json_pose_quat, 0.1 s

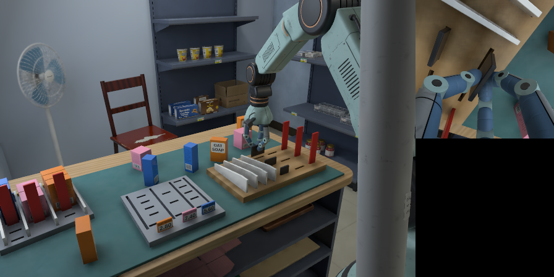R 493 -140 934, 1 0 -100, 100 -6 1, 2, tips 0 -12 146, 5 4 146, -6 4 145. Base. Camera -195 536 1378, 76 -52 -40, -57 -82 -3
{"arm": {"position": [0.493, -0.140, 0.934], "rotation": [0.002, 0.727, 0.687, 0.002], "gripper": 0.002, "thumb": [0.000, -0.012, 0.146], "index": [0.005, 0.004, 0.146], "middle": [-0.006, 0.004, 0.145]}, "base": [0.000, 0.000, 0.000]}

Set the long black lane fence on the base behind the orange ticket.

{"arm": {"position": [0.490, -0.125, 0.960], "gripper": 0.003, "thumb": [0.000, 0.003, 0.138], "index": [-0.010, -0.008, 0.134], "middle": [0.010, -0.006, 0.133]}}
